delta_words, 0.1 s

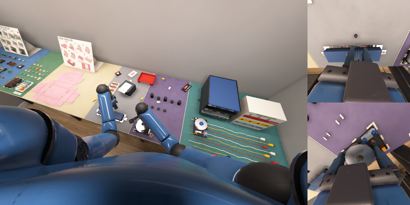R -70 762 293, 1 100 0, 66 0 -75, 93. L -330 748 423, 1 100 0, 86 -1 -51, 26. Base. Camera 821, 0 85 53, 100 0 0

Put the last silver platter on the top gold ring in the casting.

R left 10 down 14 near 7 ccw 1 close 9 L left 17 up 1 away 11 ccw 5 B500500500
